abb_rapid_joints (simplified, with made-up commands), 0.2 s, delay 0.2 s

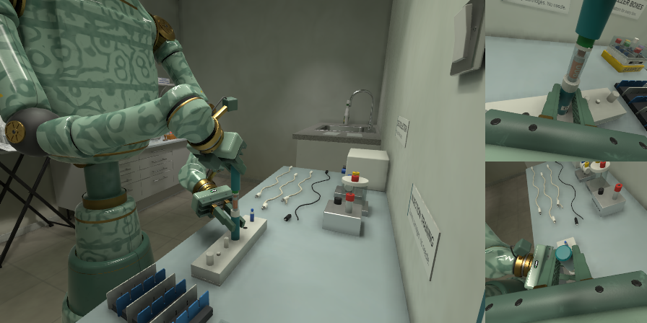R joints 24 2 -19 84 82 -96 146, 464 8 211, 9 76 -64, 99 -11 1, 21. L joints 32 14 -90 67 -45 -50 -51, 466 5 70, 87 -36 -34, -39 -92 0, 20. Torso joints 500. Base. Camera 729 -513 365, -42 88 -23, 90 43 1
T_ROB_R: MoveAbsJ [23.7,1.6,-19.1,84.0,81.9,-95.9,146.3], v10, fine, tool0;
T_ROB_R: g_MoveTo 20.9;
T_ROB_L: MoveAbsJ [32.0,14.5,-90.4,67.0,-44.8,-50.3,-51.2], v10, fine, tool0;
T_ROB_L: g_MoveTo 20.4;
Set_torso [499.8];
Set_base [0.0,0.0,0.0];

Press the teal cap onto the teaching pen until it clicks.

T_ROB_R: MoveAbsJ [23.0,0.9,-18.3,83.1,80.9,-95.7,144.9], v20, fine, tool0;
T_ROB_R: g_MoveTo 15.0;
T_ROB_L: MoveAbsJ [32.0,14.4,-90.5,66.9,-44.9,-50.4,-51.1], v10, fine, tool0;
T_ROB_L: g_MoveTo 16.7;
Set_base [-0.1,0.0,0.0];
